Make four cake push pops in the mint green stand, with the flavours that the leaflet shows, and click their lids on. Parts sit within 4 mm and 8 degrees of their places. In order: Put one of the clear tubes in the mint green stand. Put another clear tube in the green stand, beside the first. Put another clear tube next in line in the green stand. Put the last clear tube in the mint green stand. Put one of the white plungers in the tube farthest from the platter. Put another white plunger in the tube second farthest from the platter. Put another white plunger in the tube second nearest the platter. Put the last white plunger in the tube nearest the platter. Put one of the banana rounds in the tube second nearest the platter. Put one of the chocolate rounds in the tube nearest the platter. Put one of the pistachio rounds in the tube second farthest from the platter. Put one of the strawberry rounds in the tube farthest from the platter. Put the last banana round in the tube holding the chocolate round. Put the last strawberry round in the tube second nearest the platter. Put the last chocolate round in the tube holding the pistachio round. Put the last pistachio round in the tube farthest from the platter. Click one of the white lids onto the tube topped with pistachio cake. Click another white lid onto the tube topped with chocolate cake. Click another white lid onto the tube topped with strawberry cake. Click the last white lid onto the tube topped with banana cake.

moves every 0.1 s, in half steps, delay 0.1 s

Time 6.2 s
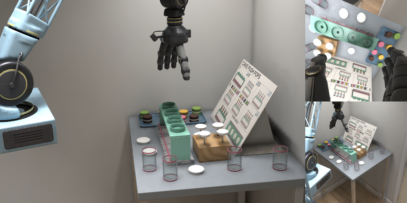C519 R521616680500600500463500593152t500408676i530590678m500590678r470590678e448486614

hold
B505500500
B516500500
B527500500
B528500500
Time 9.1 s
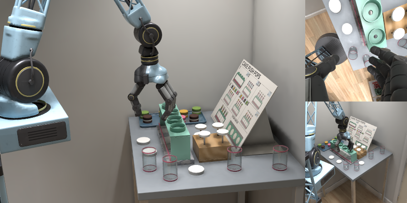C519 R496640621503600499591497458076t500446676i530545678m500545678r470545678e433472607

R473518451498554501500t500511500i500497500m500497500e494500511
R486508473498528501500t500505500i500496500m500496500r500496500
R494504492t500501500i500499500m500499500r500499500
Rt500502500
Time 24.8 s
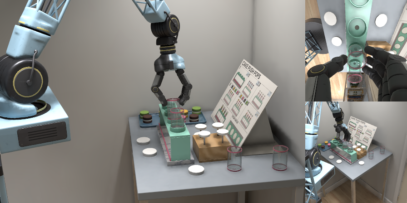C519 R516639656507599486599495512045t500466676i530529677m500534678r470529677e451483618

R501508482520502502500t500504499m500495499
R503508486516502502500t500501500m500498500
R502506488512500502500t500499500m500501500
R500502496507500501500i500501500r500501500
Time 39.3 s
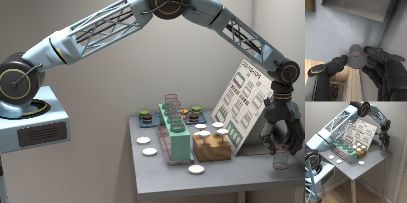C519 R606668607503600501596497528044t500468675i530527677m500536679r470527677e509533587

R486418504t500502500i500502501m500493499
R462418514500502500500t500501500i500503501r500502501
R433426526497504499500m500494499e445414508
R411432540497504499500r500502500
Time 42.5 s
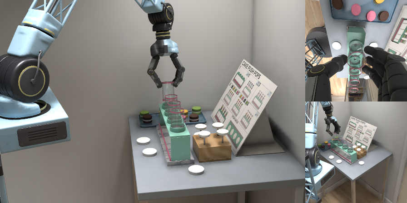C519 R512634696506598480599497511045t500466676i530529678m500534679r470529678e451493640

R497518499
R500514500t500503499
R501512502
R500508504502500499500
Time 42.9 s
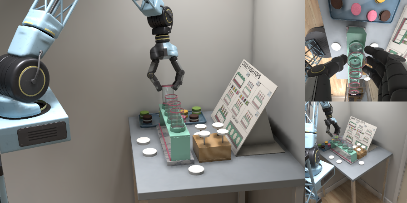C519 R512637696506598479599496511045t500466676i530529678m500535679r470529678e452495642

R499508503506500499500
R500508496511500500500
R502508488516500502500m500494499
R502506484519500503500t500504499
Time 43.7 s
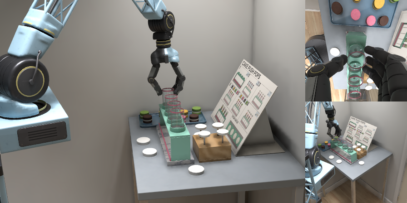C519 R512641693505600498599496510046t500466676i530529678m500535679r470529678e455491632

Rt500499500
Rt500499500i500502500m500501499r500502500
Rt500498500i500502500m500501500r500502500
Rt500495500i500506500m500505500r500506500
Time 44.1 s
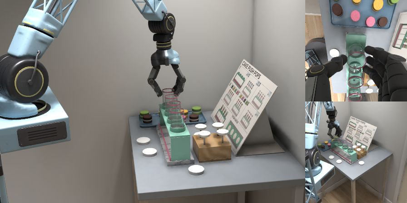C519 R512641693505600500599495510049t500464676i530531678m500536679r470531678e455490630

Rt500494500i500508500m500505500r500507500
Rm500503499r500506500
Rm500500499
R500498500t500500499i500500499m500497499r500501500
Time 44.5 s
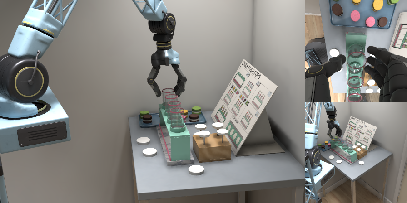C519 R512641692505600500599495510057t500459676i530538678m500540678r470538678e455490630

R500486500i500499500m500498500
R500470500
R499444498t500501500
R500428496
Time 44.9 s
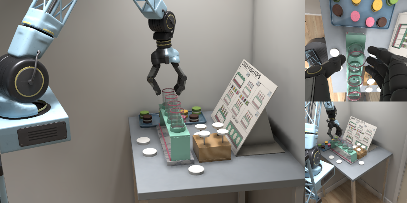C519 R512637693505600500599495510055t500460675i530538678m500538678r470538678e453488628

R514434481501506502500
R531458461501512502500
R555486435499520503500
R569506416499526503500
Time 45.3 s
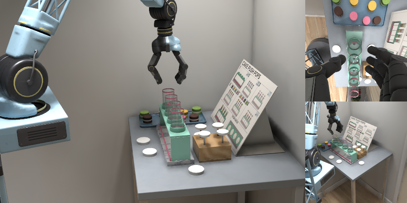C519 R516626688505600500600495505054t500460676i530538678m500538678r470538678e451484622

R578524404501532502500
R583536395500534500500
R585546394500534500500
R585550394500534500500
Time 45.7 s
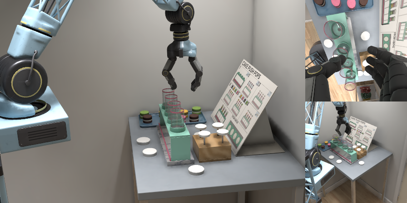C519 R532631668504600499599496483054t500460676i530538678m500538678r470538678e459487618

R583558393500536500500
R583560393499536498500e564536477
R580562396499536498500
R573560401500534500500
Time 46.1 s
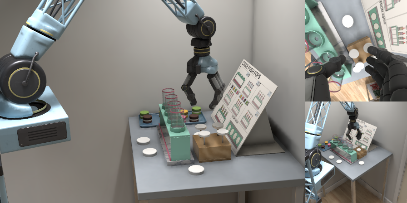C519 R551644644503600498590497457054t500460676i530538678m500538678r470538678e472494613

R558548423502526499500
R540532446501518497500
R519514472499510498500
R505504491499504498500
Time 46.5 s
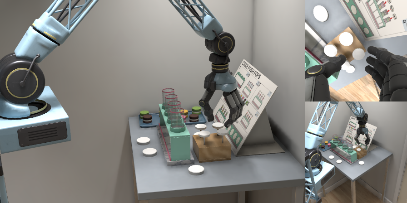C519 R560652632502600498583497444054t500460676i530538678m500538678r470538678e480500610

hold
hold
R500500500
R500512500
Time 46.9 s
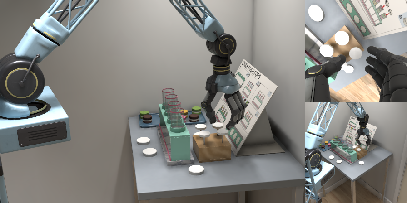C519 R560652632503600498583497444054t500460676i530538678m500538678r470538678e480500611

R499534498
R499548498t500503500i500497500m500497500r500497500
R500548500t500507500i500493500m500493500r500494500
R500532500t500510500i500490500m500490500r500490500
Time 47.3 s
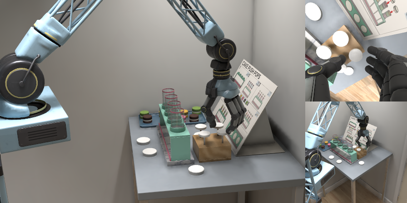C519 R560660632503600498583497444049t500463676i530535678m500535678r470536678e483504612

R498514501t500505500i500495500m500495500r500496500
Rt500505500i500495500m500495500r500496500
R500500500t500501500i500499500m500499500r500501500
Rt500505499i500498500m500497500r500498500
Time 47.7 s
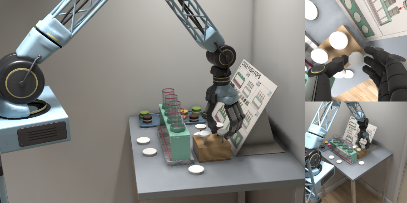C519 R560661632503600498583497444039t500468676i530528678m500531678r470530678e484505612

Rt500508498i500497499m500495499r500497499
Rt500509497m500494498r500496499
R500498500t500509498i500496499m500492498r500496499
R500486500m500491498r500497500
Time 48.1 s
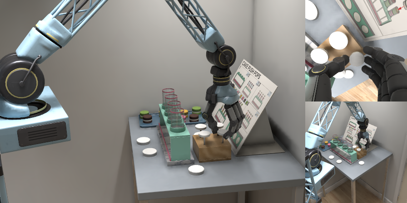C519 R560661632503600498583497444037t500471675i530525677m500532678r470526677e484505612

R500468500m500490498
R500442500i500498500r500498500
R499420498t500506499m500490498
R500396500t500505499m500491498
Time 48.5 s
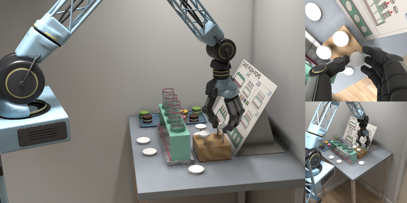C519 R560651632503600498583496444037t500472675i530523677m500532679r470524677e479499611

R496384500500498500500t500504499i500501500m500492498r500501500
R475382502498488501500t500503499
R448388500498474501500t500502500i500502501m500493499r500502501
R425396502499462503500
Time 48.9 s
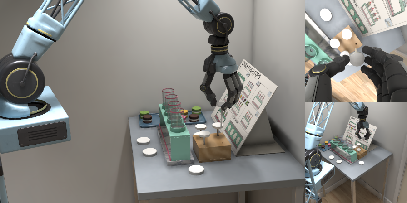C519 R555628632504600498587496451038t500471676i530524677m500532679r470525677e465487606

R411404501501456502500m500492498
R403422502501452502500t500503499m500494499
R397440503499450503500t500503499i500501500r500501500
R394468502499450503500t500502499m500495499
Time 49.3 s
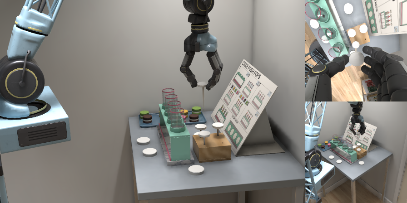C519 R537612633505600500598495481038t500470676i530525678m500531679r470526678e446475598

R400492501499452503500
R419510500499462503500
R446514501499472503500t500504499m500494499
R472512501t500505499i500499500m500493499r500499500
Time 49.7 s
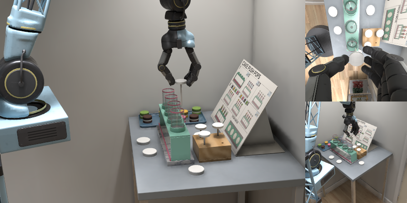C519 R519612633504600500599496510038t500469676i530525678m500531679r470527678e435471594

hold
Rm500493498
hold
Rm500494498
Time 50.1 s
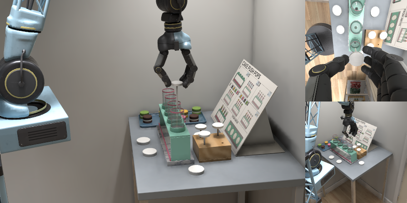C519 R519613633504600500599496510037t500470676i530525678m500531679r470526678e435471594

R500506500t500504499
R500520500502500499500t500503499
R498540501504500500500i500501500
R498556501
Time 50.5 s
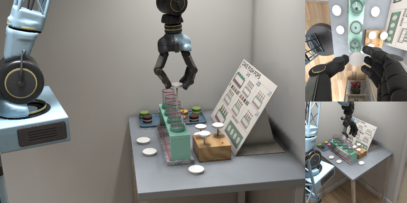C519 R519617633503600501599496510038t500469676i530525678m500531678r470526678e437471595

R500566500t500504499
R500568500t500505499i500499500
R500560500m500493499
R500544500
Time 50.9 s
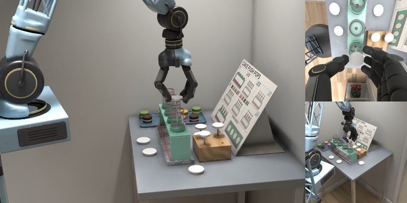C519 R519630633503600502599497510038t500470676i530525678m500531678r470526678e446475598

R500532500t500502500m500497500
R500524500501500497500t500499500i500501500m500500499
R499518498i500502500r500501500
Rt500499500m500501500
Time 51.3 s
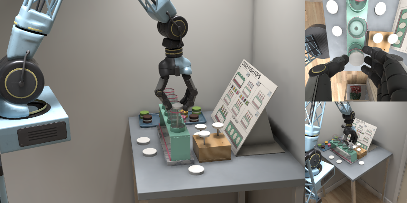C519 R519635633504600502599496510040t500468676i530525678m500532678r470526678e449477599

Rt500499500i500502500m500501500r500502500
Rt500498500i500502500m500501500r500502500
Rt500496500i500505500m500504500r500505500
Ri500505500m500503500r500505500
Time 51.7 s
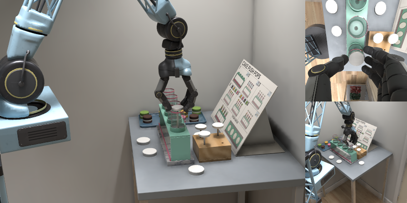C519 R519635633504600502599496510043t500467676i530528678m500533678r470529678e449477599

Ri500505500m500501500
Rt500499500m500499500
R500494500t500497500i500505500m500502500r500504500
R500486500t500496500i500505500m500503500r500505500
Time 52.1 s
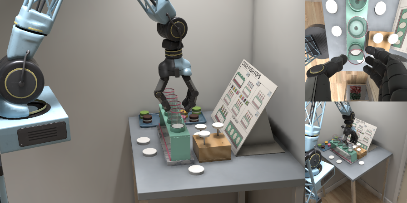C519 R519635633504600502599496510047t500464676i530533678m500535678r470533678e449477599

R500472500
R501464502
R513460505500510500500i500501500
R529466507498526501500
